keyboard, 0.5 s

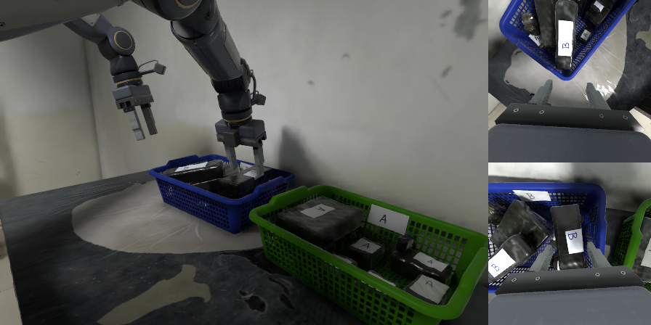R 8 205 677, 17 96 23, 82 -1 -57, 68. L -256 135 744, 26 97 -3, -11 0 -99, 67. Camera 337, 0 28 96, 100 -1 0

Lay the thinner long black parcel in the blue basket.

R> r71 s45
